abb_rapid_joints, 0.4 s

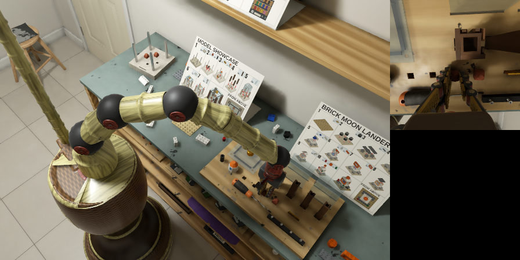R joints 45 40 22 70 0 49 -54, 530 -496 45, 0 0 -100, 15 -99 0, 18. Torso joints 212. Base. Camera -52 -788 1298, 35 47 -81, 79 -61 -1
MoveAbsJ [44.9,39.8,21.6,69.6,0.0,48.7,-53.6], vmax, fine, tool0;
g_MoveTo 18.0;
Set_torso [212.2];
Set_base [0.0,0.0,0.0];

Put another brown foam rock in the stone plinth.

MoveAbsJ [44.9,39.2,21.3,69.7,0.0,49.5,-53.6], vmax, fine, tool0;
g_MoveTo 13.8;
Set_base [-0.1,0.0,0.0];
